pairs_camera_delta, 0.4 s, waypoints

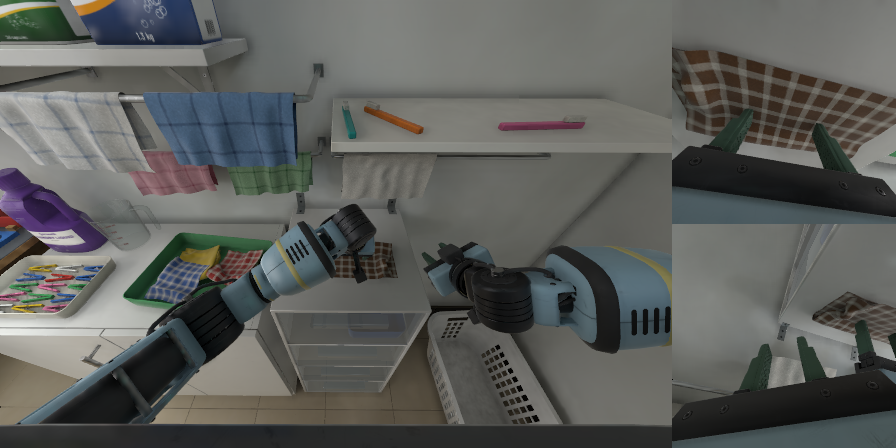R 235 68 530, -3 -19 98, -86 51 8, 35. L 36 90 638, 1 40 92, -100 -3 2, 80. Base. Head 0 43. Camera 1397, 0 -73 -68

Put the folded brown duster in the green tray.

R: position x=+0 y=+0 z=+0 | L: position x=+0 y=+3 z=+3 rotation rx=+0.3 ry=+0.2 rz=+0.1 | base forward=+0 left=+0 turn_left=+0.0 | head pan=-0.1 tilt=+0.0
